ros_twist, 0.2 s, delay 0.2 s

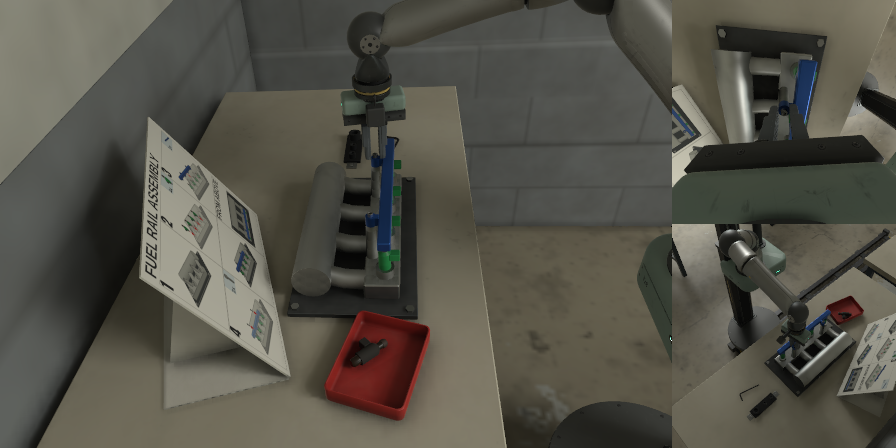R 604 -217 146, 0 0 -100, -99 -17 0, 16. Camera 542 708 729, 12 -77 -63, -99 -10 -8

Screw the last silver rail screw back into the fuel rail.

twist: {linear: {x: -0.001, y: -0.001, z: 0.003}, angular: {x: 0.03, y: -0.01, z: 2.07}}
gripper: {position: 0.000}
